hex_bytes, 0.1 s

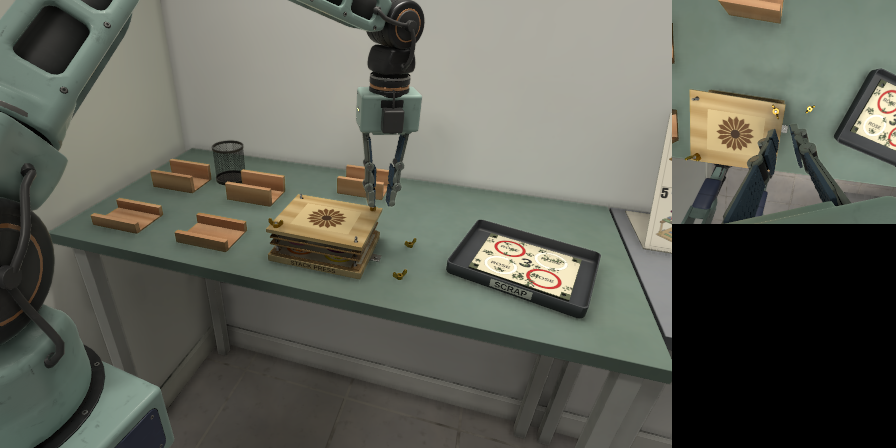R 85 356 717, -1 100 0, 100 1 9, 23. Base. Camera 478, 1 51 86, 100 -1 0

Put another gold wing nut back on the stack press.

7B68078028027FD714D58800800800
